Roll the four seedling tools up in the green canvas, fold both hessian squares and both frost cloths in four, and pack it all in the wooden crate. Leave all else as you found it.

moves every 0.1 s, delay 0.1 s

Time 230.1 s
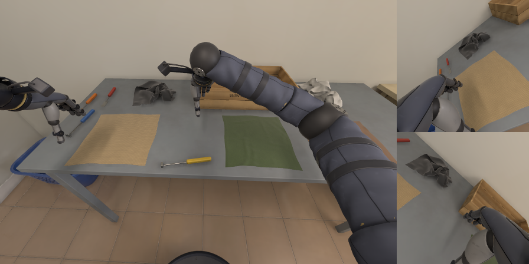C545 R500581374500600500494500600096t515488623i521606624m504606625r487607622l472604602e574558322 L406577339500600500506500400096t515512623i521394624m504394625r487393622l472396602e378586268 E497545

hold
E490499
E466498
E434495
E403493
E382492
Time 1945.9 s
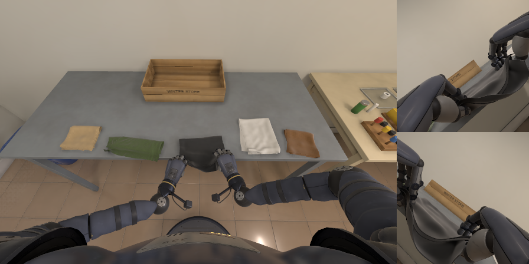C555 R523669337476570567476429566012t515532624i521560626m504560625r488557622l472560609e602602285 L486670330523572566477569432000t515462626i522447626m503448627r487453622l472451610e403618252 E500555

R501501497499501499500t500504500i500494500m500495500r500495500l500495500
R504500498500502499500t500504500i500494500m500495500r500496500l500495500
R507500499500502500500t499504500i500494499m500495500r500495500l501495500
R507500499500502500500t499505500i500493499m500494500l501495500
R505500499t500507499m500494499r500497500
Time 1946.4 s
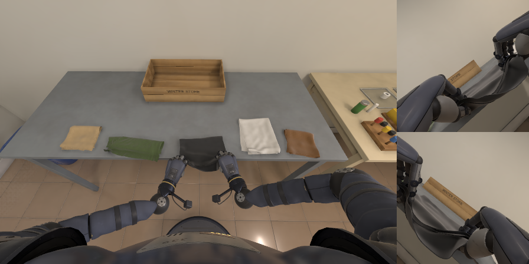C555 R525670336479571567478429567001t515536625i521553626m504552626r488549622l472551609e603603284 L486670330523572566477569432000t515462626i522447626m503448627r487453622l472451610e403618252 E500555

R503500499500501500500t500506499i500496499m500498499
Rt501515495i499492497m500495497
Rt502523492i499488495m500493496
Rt502525490i498485494m501492496
hold
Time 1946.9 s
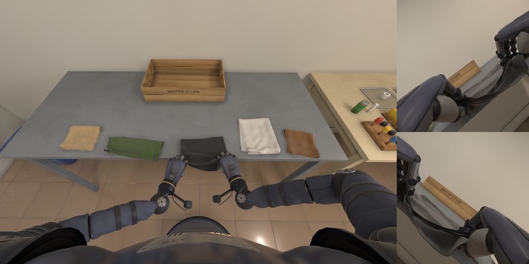C555 R526670336479571567479429568000t516537625i522552626m503551626r488548622l473549609e604603283 L486670330523572565477569432000t515462626i522447626m503447627r487453622l472451610e403618252 E500555

hold
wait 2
L500499500
L500498500t502478492i498512496m501508496r500499500l500499500
L500498501t500493496i499500498m501498497r500492500l500492500
L501498501501500500500t500496498i499500499m500500498r500494500l500494500
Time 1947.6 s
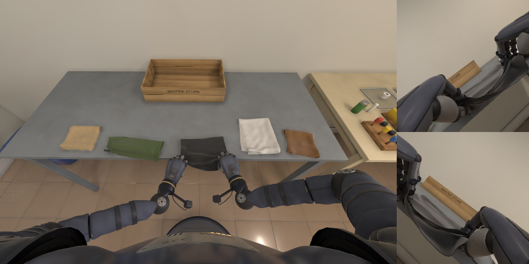C555 R526670336479571567479429568000t515537625i519552626m505551626r488547622l473549609e604603283 L486670330523572566477569432000t515462626i522447626m504447627r487453622l472451610e403618252 E500555

L501498502t500506498i499491499m500491498r500486501l500488500
L501498502t500503499i500496499m500497499r500496500l500495500
L501498503t500511499i500489498m500490499r501491500l499490500
L501498503501500500500t500505500i500496500m500496500r500496499l500495500
L501498503t500508500i500492500m500492500r500491500l501492500
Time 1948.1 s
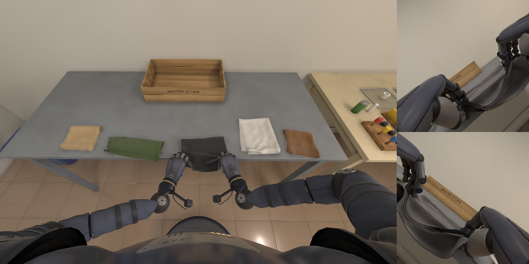C555 R526670336479571567479429568000t515537625i519552626m505551626r488547622l473549609e604603283 L487668332523571566477570432017t515469624i521437624m504437625r488438622l471436610e403618253 E500555

L501498504i500496501r500494500l501494499
L500498507501500500500i500496500r500495500
L500499510t500502500m500498500l500497500
L500499511501500499500i500499500
L500500510l500500501
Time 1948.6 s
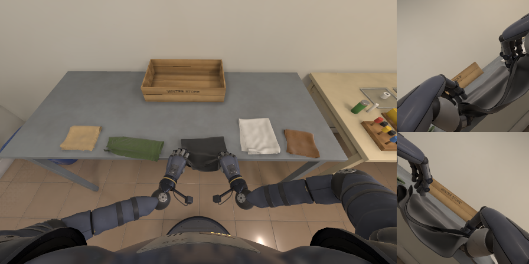C555 R526670336479571567479429568000t515537625i519552626m505551626r488547622l473549609e604603283 L487667336523570568477571434029t515475624i521431625m504431625r487431622l472428609e404619255 E500555

L500500507l500501500
Lt500497500i500504500m500503500r500504500l500504500
L500500500i500505500m500504500l500504499
L499502499499500501500t500497500i500505500m500504500r500505500l500505500
Lt500497500i500505500m500504500r500505500l500504500
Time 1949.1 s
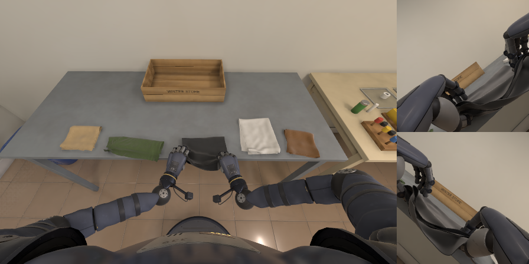C555 R526670336479571567479429568000t515537625i519552626m505551626r488547622l473549609e604603283 L487668338523570568478572434023t515473624i521435625m504434625r487434622l472432609e405619256 E500555

L499502499t500493500i500505500m500504500r500505500l500505500
L499502498t500497500i500505500m500504500r500505500l500505500
L499502498t500497500i500505500m500504500r500505500l500505500
L500502498t500497500i500504500m500504500r500504500l500504500
L500502497i500505500m500504500r500505500l500506500
